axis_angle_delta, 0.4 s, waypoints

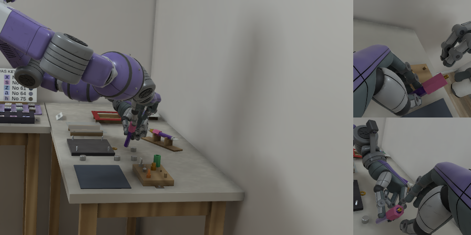R 491 4 171, -8 47 -88, 59 74 34, 30, tips 15 24 125, 24 69 126, 6 69 125, -10 40 66. L 478 60 110, -34 -82 -45, -93 23 28, 7, tips 16 -35 123, 25 -57 125, 7 -57 125, -10 -42 56. Base. Camera 217 -1682 528, 22 96 -20, 97 -21 8

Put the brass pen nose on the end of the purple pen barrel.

right position: 2.2 -1.0 -3.5; rotation: -0.49 0.15 -0.86 25.7; thumb: 0.0 0.0 0.0; index: 0.0 -0.1 0.0; middle: 0.0 0.0 0.0; ring: 0.0 0.0 0.0
left position: 0.0 0.0 0.0; gripper: 0.0; thumb: 0.8 -4.4 -2.8; index: -0.7 2.5 -1.3; middle: -0.3 2.4 -1.5; ring: 0.0 0.0 0.0
